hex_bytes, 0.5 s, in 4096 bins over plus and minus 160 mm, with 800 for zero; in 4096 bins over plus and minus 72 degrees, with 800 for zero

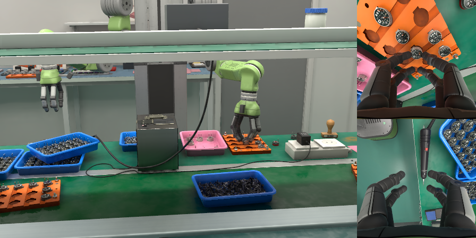R -499 369 1502, 1 100 0, 1 0 -100, 47, tips 18 -31 146, 18 31 146, -18 31 146, -18 -31 146. L 245 486 1414, -9 99 -11, 78 0 -62, 19, tips 18 18 147, 18 -18 147, -18 -10 144, -18 10 144. Base. Camera 525, 0 27 96, 100 1 0

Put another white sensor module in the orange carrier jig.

800800800800800800A0D8008008008008008008008008008008008008038048217B485980AF6B800800800800800800800800800800800800800800800
